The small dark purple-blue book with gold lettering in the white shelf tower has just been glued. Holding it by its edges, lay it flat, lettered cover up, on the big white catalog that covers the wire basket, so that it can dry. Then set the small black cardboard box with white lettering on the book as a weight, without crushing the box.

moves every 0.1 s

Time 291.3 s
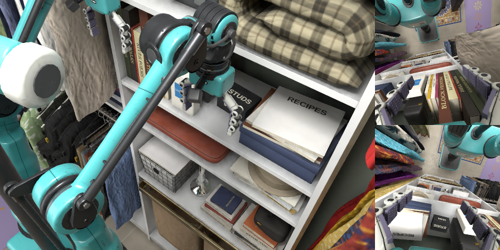C549 R512653388500600500422500563116e445641329 L446647456500600500423500563116e388641396

R499499499 L499499499
R499500499 L499500499
R499503499e502504502 L499503499e502505502
R498508499e502510502 L499508499e502510502
R498514499e503516502 L498514498e503517503
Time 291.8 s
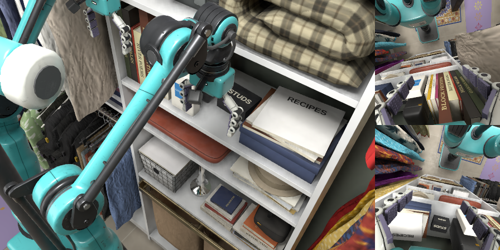C549 R512655388500600500422500563116e445642329 L446648456500600500423500563116e388643396

R498519499e503521502 L498519499e502522503
R499524499e502524501 L498524499e501525501
R499529499e500526500 L499529499e499526499
R499530499e499526499 L499530499e498526498
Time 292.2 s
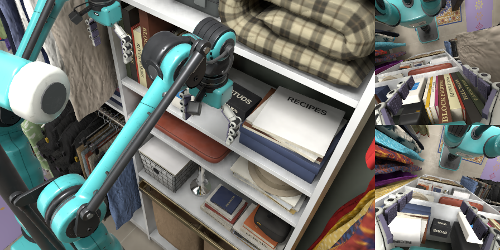C549 R512663388500600500422500563116e445650328 L445657456500600500423500563116e387650396

R499527499e500526500 L499528498e500526500
R499524498e502526502 L499525499e502526502
R499524499e502526502 L499524499e503526503
R499525499e502526501 L499524499e502526503
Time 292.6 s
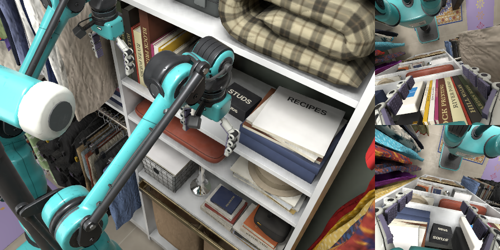C549 R512673388500600500422500563116e444659328 L446667456500600500423500563116e386659395

R499525499e501526501 L499525499e502526502
R498524499e502526502 L499524499e502526502
R498524499e502526501 L499525499e502526502
R499524499e502526502 L499524499e503526503
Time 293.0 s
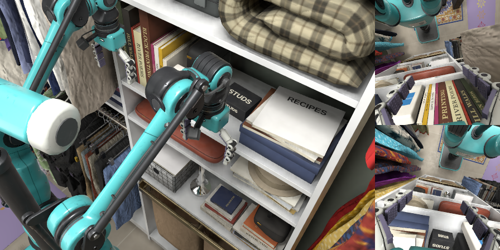C549 R511682388500600500422500563116e444668328 L446676456500600500423500563116e386669395

R499525499e502526502 L499525499e502526502
R499524499e502526502 L499523499e502526503
R499524499e502526502 L499524499e502526502
R499523499e503526502 L498523499e503526503
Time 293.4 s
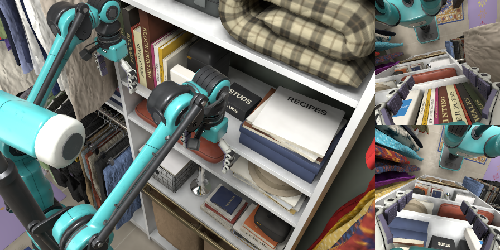C549 R512691388500600500422500563116e444677328 L446685456500600500423500563116e387678395

R499524499e502526502 L498524499e502526502
R499524499e502526502 L499524499e502526502
R499524499e502526502 L499524499e502526502
R499525499e502526501 L499525499e502526502
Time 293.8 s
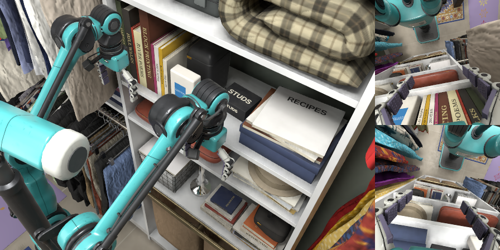C549 R512700388500600500422500563116e444686328 L446694456500600500423500563116e387687395

R499525499e501526501 L499525499e501526501
R498524499e502526501 L499524499e502526502
R498523499e502526502 L499524499e502526502
R499524499e502526502 L499524499e502526502
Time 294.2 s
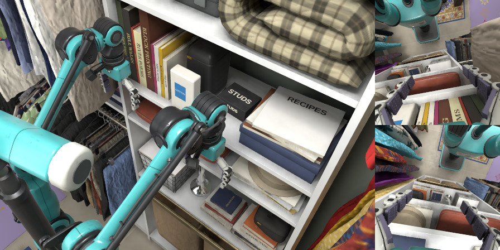C549 R511708388500600500422500563116e444695328 L446702456500600500423500563116e387696395

R499523499e503526502 L499523499e503526503
R499520499e504525504 L499520499e505527505
R499515499e505522505 L499515499e507523507
R499509499e504515504 L499509499e505516505
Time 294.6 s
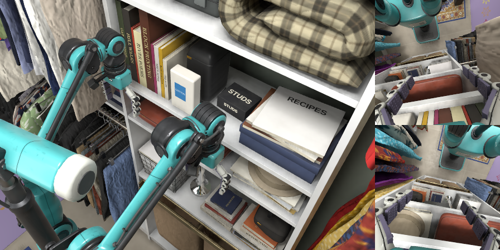C549 R511717388500600500422500563116e445704329 L446711456500600500423500563116e388705396

hold
hold
hold
R500511502502500498500
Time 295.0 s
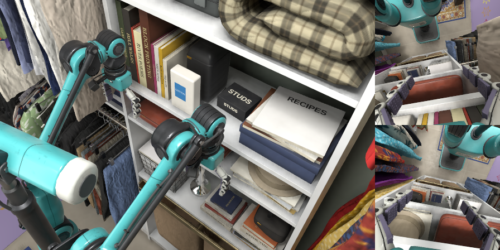C549 R511718388500600500422500563116e445706329 L446711456500600500423500563116e388707397

R501524506504500497500
R503541511507500494500
R504551515509500493500
R505559517510499492500
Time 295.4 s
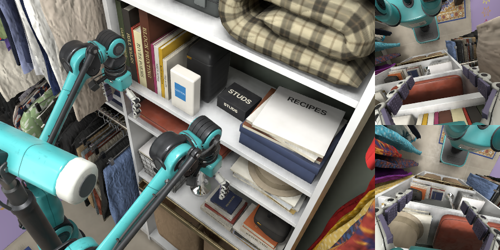C549 R513730392505600507422500563116e438707322 L446712456500600500423500563116e388707397

R505561518511499491500
R505562518511500491500
R505562518512500491500
R505563518511500491500
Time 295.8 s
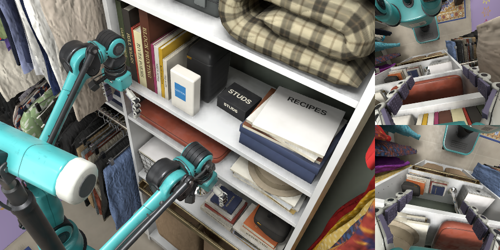C549 R515752399516597519422500563116e429710313 L446712456500600500423500563116e388707397

R505563518511499491500
R505562518511499491500
R505562518512500492500
R506561519511500492500
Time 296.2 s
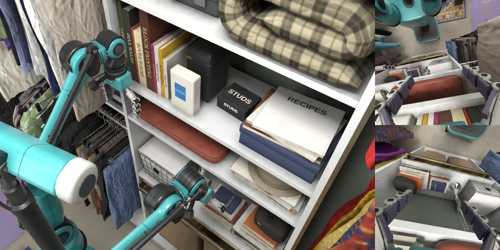C549 R517775405525591532422500562116e426712308 L446712456500600500423500563116e388707397

R507560520511500491500
R510558523511499491500
R512556524511500491500
R515553527510500492500
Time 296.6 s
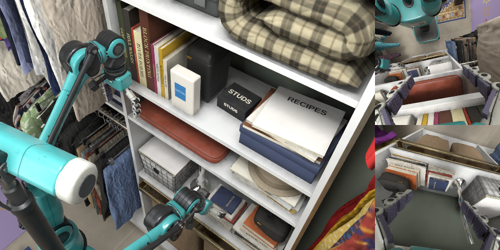C549 R520797413534583544422500562116e430710312 L446712456500600500423500563116e388707397

R517551529510500492500 L499499499
R520549531510499492500
R521546532510500493500
R523542533509500493500
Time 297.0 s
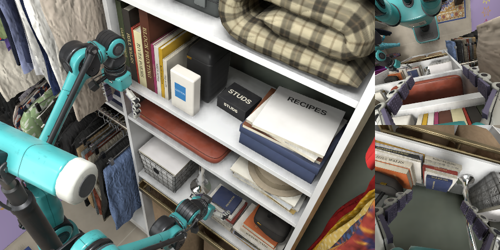C549 R527815424542573554421500562116e448706331 L446712456500600500423500563116e388707397

R523538533508500494500
R519531528506500495500
R514522521505500496500
R508512511
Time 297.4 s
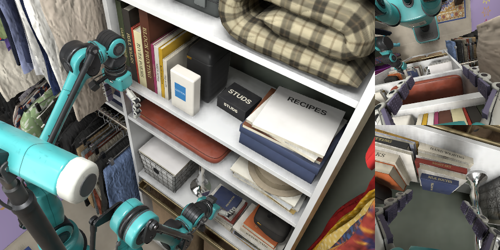C549 R534827434547565560422500562116e466710352 L446712456500600500423500563116e388707397

hold
hold
hold
hold
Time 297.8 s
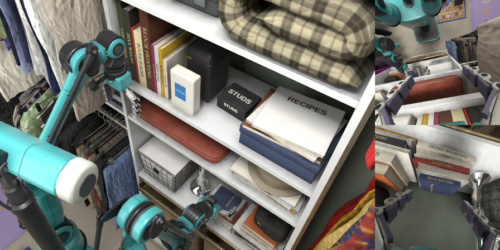C549 R535828436548564560422500562116e469711355 L445712456500600500423500563116e388707397

hold
hold
R499497499
R499496499
hold
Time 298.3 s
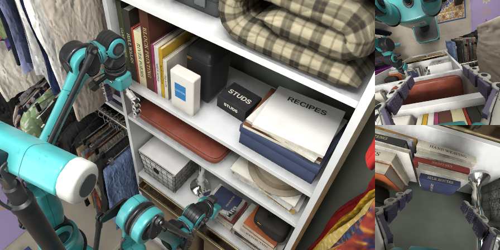C549 R535828435548564560422500562116e468711354 L446712456500600500423500563116e388707397

hold
hold
R504505505 L499499499
R509512511
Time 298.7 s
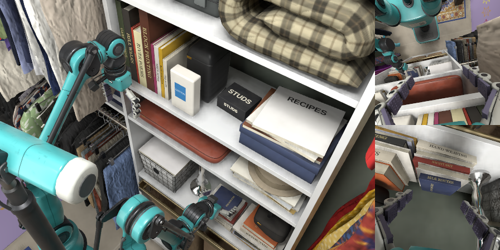C549 R536829436548564560422500562116e468711355 L445712456500600500423500563116e388707397

R513518516
R514520517
R511518514
R508515510
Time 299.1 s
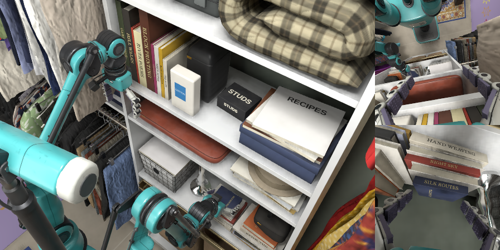C549 R541836442548564560422500562116e476716364 L446712456500600500423500563116e388707397

R506512507
R504510505
R503506503
hold
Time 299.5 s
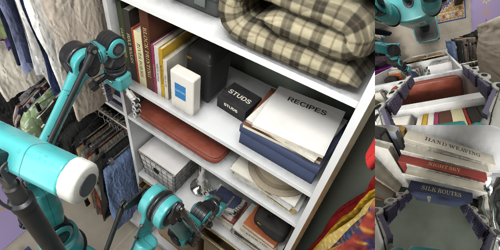C549 R542840444548564560421500562116e480720368 L446712456500600500423500563116e388706396

hold
R499498499500500500487
hold
hold
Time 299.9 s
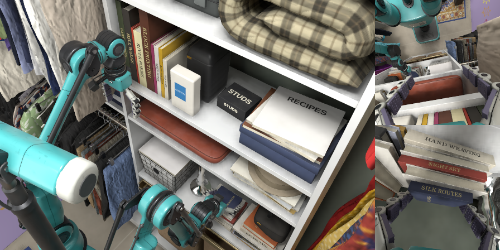C549 R542840444548564560422500562110e480720368 L445712456500600500423500563116e388706396

hold
R499497499
R498490498
R497483496
R496478495
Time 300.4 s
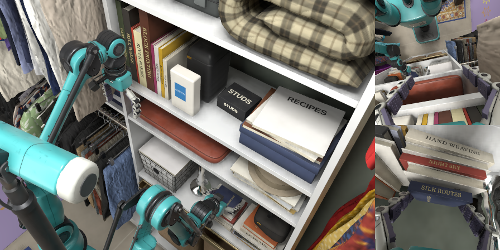C549 R542837444547564560421500562109e478718366 L446712456500600500423500563116e388707397

R496479495
R497485497
hold
R499496499
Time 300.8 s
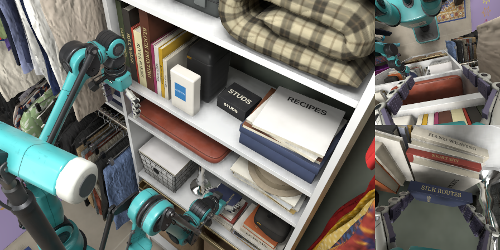C549 R541832442547564560422500562109e474715361 L445712456500600500423500563116e388706397

hold
hold
R491490497
R481481494
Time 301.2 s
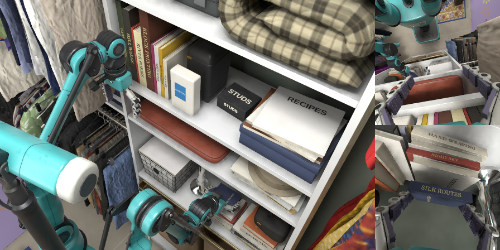C549 R540831442547564560422500562109e474714361 L446712456500600500423500563116e388707397

R468469491500501500500
R458461490
R450459496
R445463504
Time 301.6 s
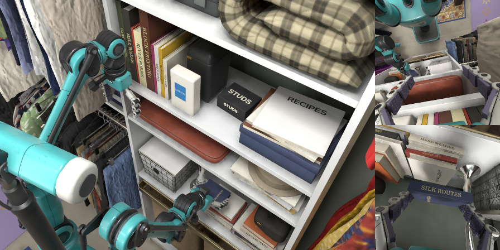C549 R528820440548565559422500563109e459708347 L445712456500600500423500563116e388706397

R443471516
R443478527
R444485536
R445489540
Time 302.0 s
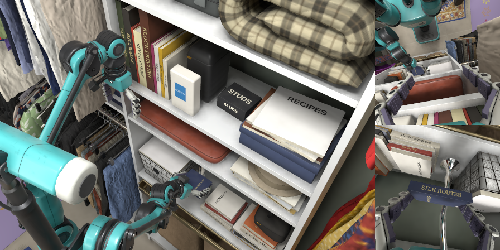C549 R506811449549564559423501563109e451706338 L445712456500600500423500563116e388707397

R446492542
R447493543
R449494545
R453495547
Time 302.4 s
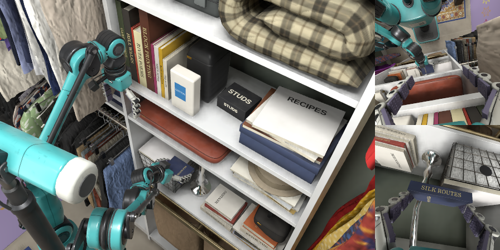C549 R488809465549564559422500563109e450707346 L445712456500600500423500563116e388707397

R463497551
R474499554
R486502556
R496504555
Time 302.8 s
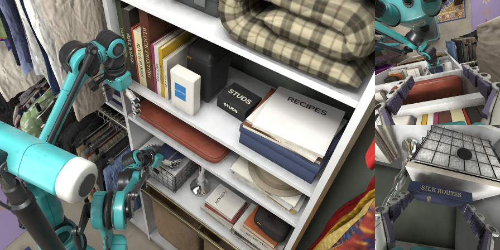C549 R479810484548564559422500563109e449710360 L445712456500600500423500563116e388707397

R504507549
R508510542
R508512528
R506512515
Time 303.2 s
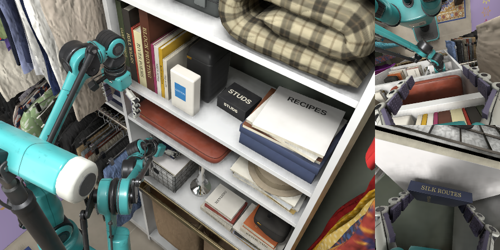C549 R481814498548564559422500563109e449716374 L445712456500600500423500563116e388706396

R503508504
hold
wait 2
R500499499
R500499499500501500510
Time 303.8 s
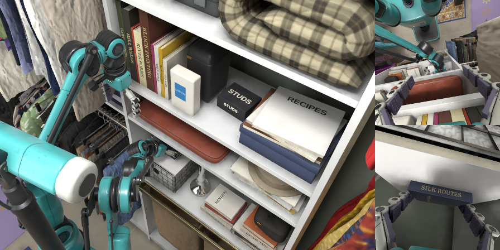C549 R482816499548564560422500563109e449718376 L445712456500600500423500563116e388706396

hold
hold
R500499499500500500500
R500497498 L501498497501500499500
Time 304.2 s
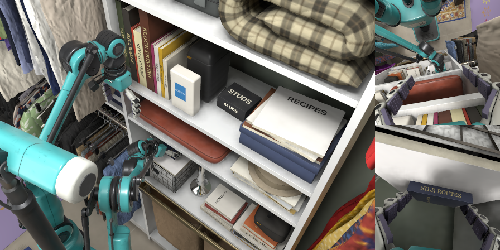C549 R482816499549564559422500563116e449718376 L445712456500600500423500563116e388707397

R497490494 L509496492503500497500
R492482488 L519493486507501494491
R483477478 L532489478512501490500
R476476468 L542486472515502487485
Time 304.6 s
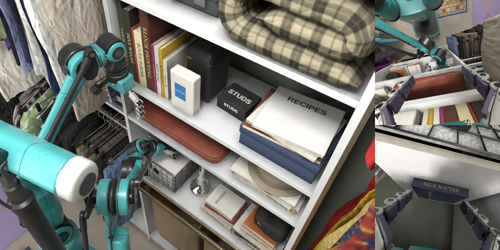C549 R479812496548564559422500563116e449715372 L451710453506600507423500564108e386706394

R471478458 L548484469517502484500
R471480450 L550483468518502483494
R478482444499500501500 L551483468518502483500
R488484439 L551483467518502483494
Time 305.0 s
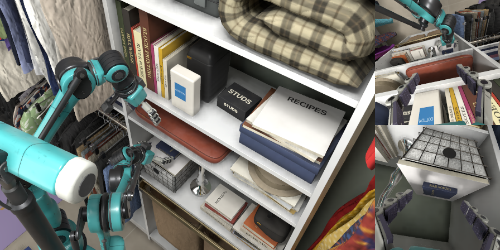C549 R470805480548564559422500563116e447709356 L467705442524593527424500565095e381706389

R504486438 L552483467518503483500
R517489439498500502500 L552483467518503483494
R529491442 L552483467518503482500
R537492445497500502500 L551483467518502482492
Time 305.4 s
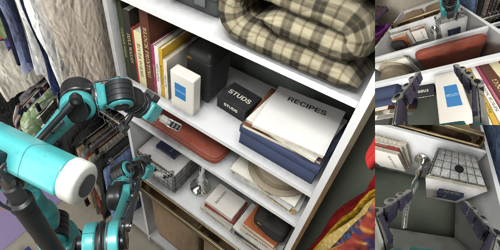C549 R474801459547566558422499563116e449706334 L485700432541579545426500567083e376706388

R541493448 L552483468518502483500
R542493449497501501500 L553484472518502484500
R542494449498501501500 L554488487515502486500
R542494449498501502500 L554492504511502489500
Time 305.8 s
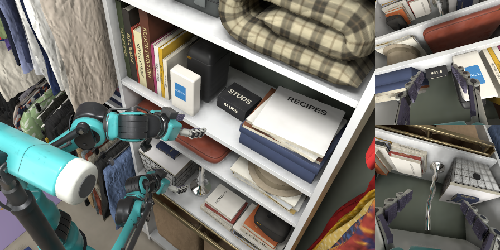C549 R488799441545569556422500563116e446708314 L504695422555559559427500569074e378706388

R541494449498501502500 L549496522
R541493450497501501500 L543499533
R541493450497501501500 L537500541
R541493450 L533499543
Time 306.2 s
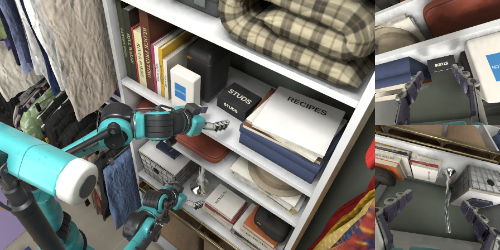C549 R503797423543572554422499563116e434713300 L521695432559553561428500570074e390706389

R540494451498501501500 L531498544
R537494455 L530498542
R530495463498501500500 L526499537
R522496473498501500500 L520499529
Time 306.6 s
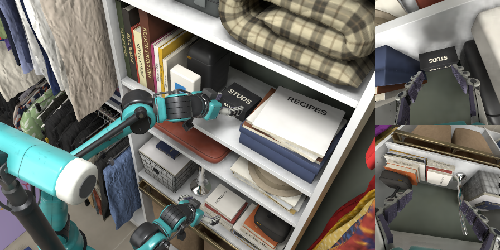C549 R516796408542574553422499563116e419717301 L532695446559554561428500570074e405710392

R512497484 L511498518
hold
hold
hold
